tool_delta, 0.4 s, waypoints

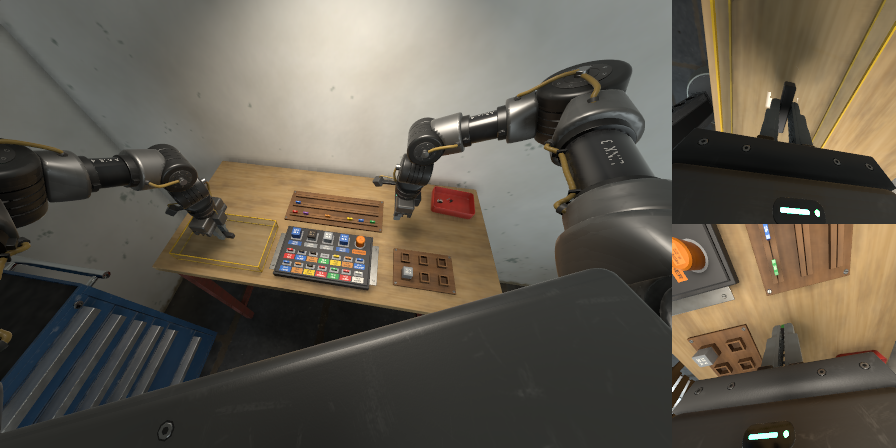R 202 597 438, 2 100 5, 16 -6 99, 4. L -371 624 385, 0 100 0, 16 0 99, 13. Base. Head -14 56. Camera 660, 0 83 56, 100 0 0

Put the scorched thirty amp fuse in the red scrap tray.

R378586507495499500496 L500500499500500500487 B500500500
